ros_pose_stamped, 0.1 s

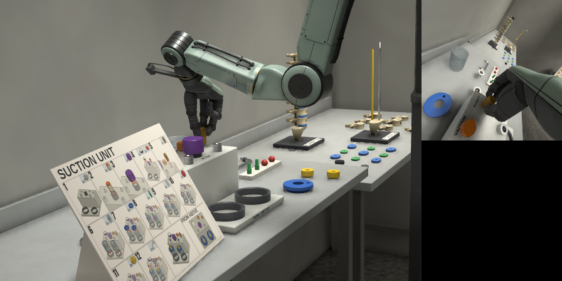R 511 -164 185, 2 2 -100, -21 -98 -2, 17, tips 18 37 149, 31 73 149, 8 73 148, -13 52 68. Base. Camera -186 1564 568, 35 -91 -22, -93 -35 -4
pose: {position: {x: 0.5110, y: -0.1642, z: 0.1846}, orientation: {x: -0.994, y: 0.106, z: -0.011, w: 0.010}}
gripper: {position: 0.0168}
thumb: {thumb_x: 0.0181, thumb_y: 0.0370, thumb_z: 0.1486}
index: {index_x: 0.0305, index_y: 0.0731, index_z: 0.1494}
middle: {middle_x: 0.0077, middle_y: 0.0727, middle_z: 0.1484}
ring: {ring_x: -0.0134, ring_y: 0.0519, ring_z: 0.0677}
base: {forward: 0.0000, left: 0.0000, turn_left: 0.000}

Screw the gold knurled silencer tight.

pose: {position: {x: 0.5098, y: -0.1667, z: 0.1843}, orientation: {x: -0.997, y: 0.075, z: -0.011, w: 0.010}}
gripper: {position: 0.0171}
thumb: {thumb_x: 0.0182, thumb_y: 0.0375, thumb_z: 0.1474}
index: {index_x: 0.0307, index_y: 0.0740, index_z: 0.1493}
middle: {middle_x: 0.0077, middle_y: 0.0737, middle_z: 0.1484}
ring: {ring_x: -0.0134, ring_y: 0.0513, ring_z: 0.0676}
